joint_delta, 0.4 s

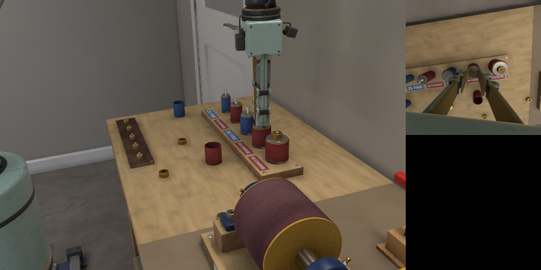R joints 94 32 107 0 41 -168, -26 -725 910, 0 0 -100, -96 28 0, 35. Torso joints 19. Base. Camera -930 -314 1300, 88 -24 -41, -29 -95 -6

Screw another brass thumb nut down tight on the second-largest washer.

R500500500500500504481 B500500500
